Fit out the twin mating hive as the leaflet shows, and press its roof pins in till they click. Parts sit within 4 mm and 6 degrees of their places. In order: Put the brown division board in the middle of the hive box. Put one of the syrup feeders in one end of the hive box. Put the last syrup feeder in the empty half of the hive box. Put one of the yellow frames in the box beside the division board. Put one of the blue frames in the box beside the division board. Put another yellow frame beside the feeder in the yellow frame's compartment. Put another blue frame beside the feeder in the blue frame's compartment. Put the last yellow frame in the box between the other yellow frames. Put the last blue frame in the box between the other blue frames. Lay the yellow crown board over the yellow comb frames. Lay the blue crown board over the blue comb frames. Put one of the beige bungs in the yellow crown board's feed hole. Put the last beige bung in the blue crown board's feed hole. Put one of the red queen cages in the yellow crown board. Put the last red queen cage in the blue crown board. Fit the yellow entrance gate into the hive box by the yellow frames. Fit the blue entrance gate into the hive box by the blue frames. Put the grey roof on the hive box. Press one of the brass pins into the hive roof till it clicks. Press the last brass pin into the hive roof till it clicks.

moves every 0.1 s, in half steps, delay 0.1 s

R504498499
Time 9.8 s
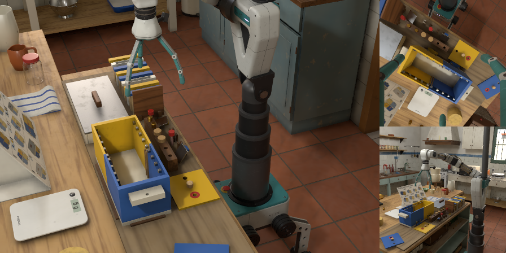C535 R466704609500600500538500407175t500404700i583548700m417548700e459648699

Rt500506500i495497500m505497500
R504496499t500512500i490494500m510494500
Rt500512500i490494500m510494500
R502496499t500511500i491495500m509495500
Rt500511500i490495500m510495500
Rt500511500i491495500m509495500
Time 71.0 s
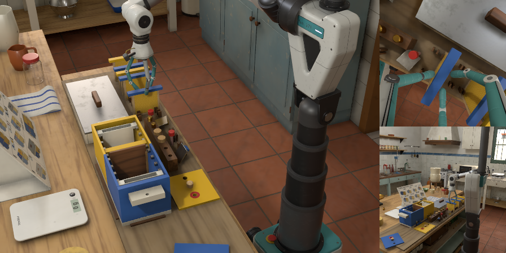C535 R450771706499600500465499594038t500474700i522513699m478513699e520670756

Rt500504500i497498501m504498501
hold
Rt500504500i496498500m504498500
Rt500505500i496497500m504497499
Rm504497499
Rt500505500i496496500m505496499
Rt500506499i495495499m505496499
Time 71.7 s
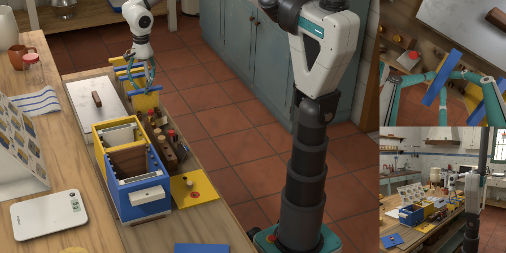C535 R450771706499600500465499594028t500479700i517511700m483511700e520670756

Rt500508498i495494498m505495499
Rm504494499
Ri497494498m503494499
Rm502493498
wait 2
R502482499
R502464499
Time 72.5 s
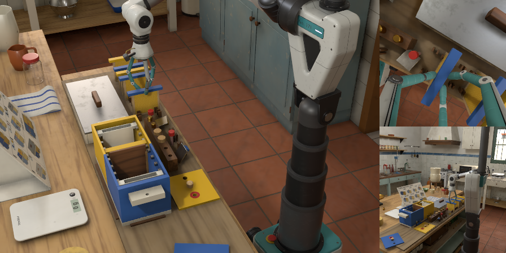C535 R450771706499600500465500593025t500479701i515509700m485509699e520670756

R502442496
R501428492
R494408472
R486394445
R475390411
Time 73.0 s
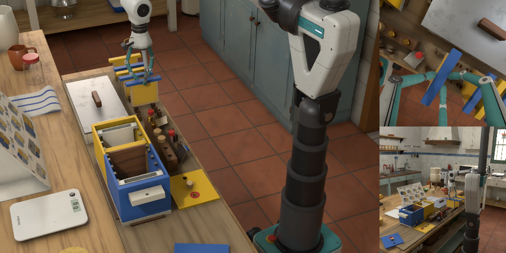C535 R449755702499600500465500593025t500479701i515509700m485509699e520669756

R470396385502500499500
R468408366e403552428
R471418356503500500500
R475430358
R482440361
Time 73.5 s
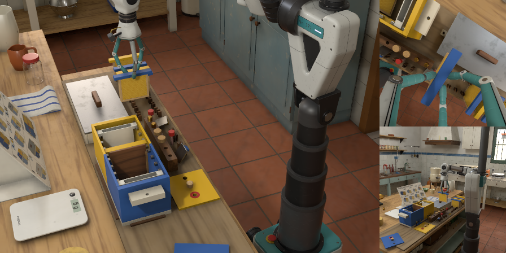C535 R442736675499600501465499593025t500479701i515509700m485509699e500679741

R487450357503500500500
R490454349
R498462338e422490378
R504470334501500502500e433466383
R510478332e442456381
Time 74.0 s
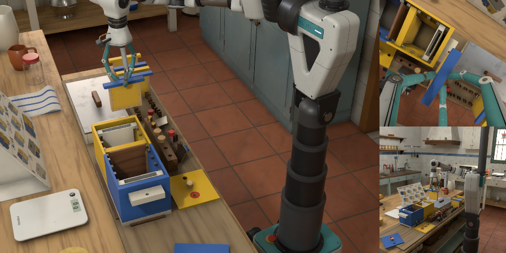C535 R440728643499600502464498593025t500479701i515509700m485509699e482679715

R516488332501500502500e450466375
R522500335501500502500e459470373
R529510337501500502500e468476376
R534516346
R536520362
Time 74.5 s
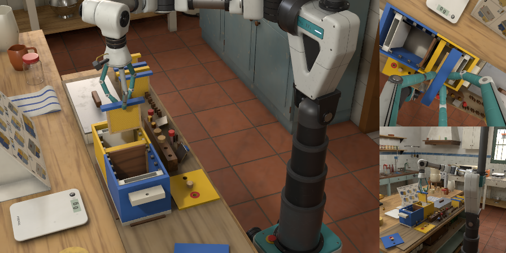C535 R444728607499600504465496593025t500479701i515509700m485509699e473673687

R530518394
R521514429
R512506463
hold
hold
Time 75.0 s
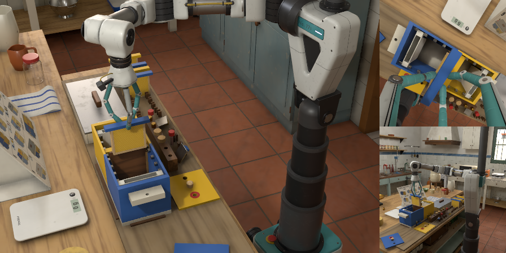C535 R447731592498600504465496593025t500479701i515509700m485509699e472674674

hold
R506508501
R506524501
R507550500503500500500
R506570498507500502500
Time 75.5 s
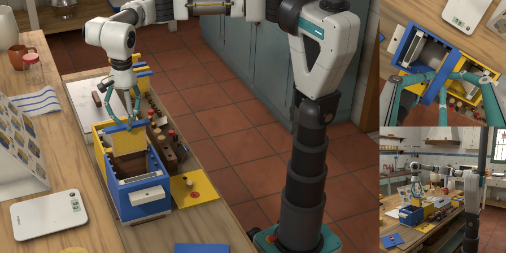C535 R448735592498600504465496593025t500479701i515509700m485509699e472675674

R505588496510498503500
R504596495511498504500
R504590495
R503580498
R503562500
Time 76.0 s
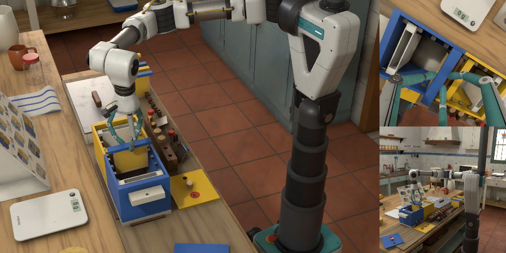C535 R448754592497599510464490593025t500479701i515509700m485509699e473683671

R503548500
R504534499
R504524499
R504514499
hold
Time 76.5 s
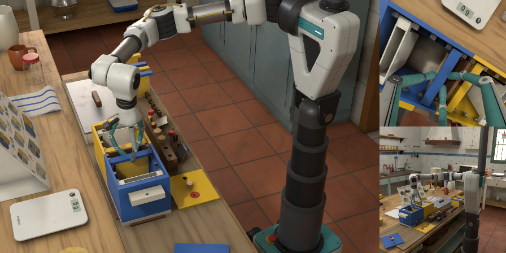C535 R448763592497599510464490593025t500479701i515509700m485509699e473687671

hold
hold
Rt500496500i503502500m497502500
Rt500497499i504503500m496502500
Ri504502500m496502500
Rt500496499i504502500m496502500
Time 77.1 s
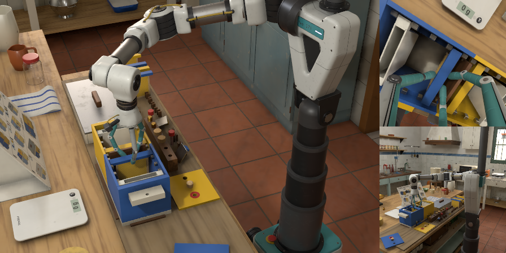C535 R448763592496599510464490593030t500476700i517511699m483510699e473687671

Rt500494501
Ri501500501m499501501
hold
hold
hold
R503484500i498500500m502500500
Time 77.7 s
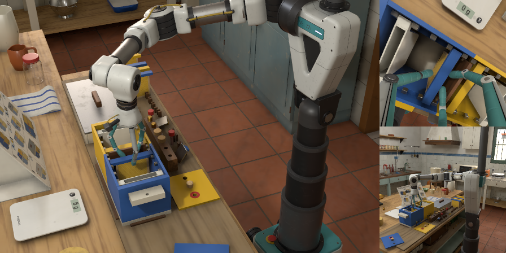C535 R448763592496599510464490593036t500470701i519511700m481511700e473687671

R501466502i499500500m501500500
R501446502i501500500m499500500
R503436508t500501500i505502500m495502500
R501440534t500503499i504502500m496502500
R498452567t500504499
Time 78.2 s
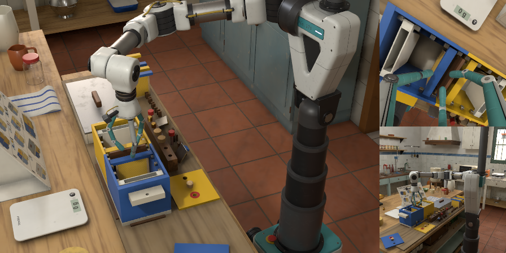C535 R448754594496599509464490593040t500471700i522512700m479512700e473683673

R492470612
R492488642497500500500
R490500661t500501500
R492504667496500498500
R490504666
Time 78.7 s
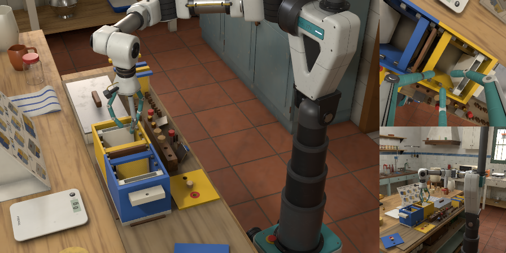C535 R445751623496600508464492593038t500474700i522513700m478512700e477681701

R490506666498500497500
R490506666
R490506666499500498500
R490508666497500500500
R490510666497500500500
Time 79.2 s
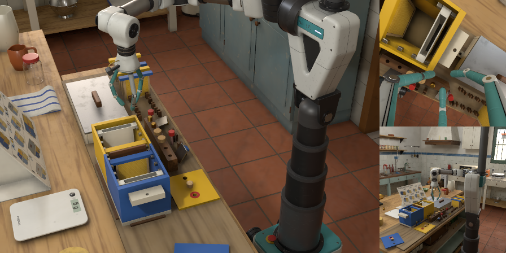C535 R443753658497600505464494593038t500474700i522513700m478512700e491679730

R490512666
R490514666499500498500
R490516666499500498500
R489518664497500500500
R490520666497500500500
